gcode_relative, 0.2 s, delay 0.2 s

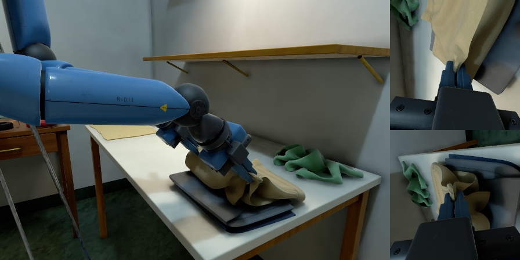R 504 -174 120, 68 9 -73, -73 -10 -68, 7. L 474 28 119, 68 10 -73, -72 -10 -68, 8. Base. Camera 184 -595 350, 40 88 -25, 91 -42 0

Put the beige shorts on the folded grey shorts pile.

T1 G91 G1 X-9.4 Y-1.1 Z-10.6 A-0.1 B-1.0 C0.0 S4.3
T2 G91 G1 X-8.5 Y-1.1 Z-10.8 A0.0 B-0.5 C0.0 S6.6
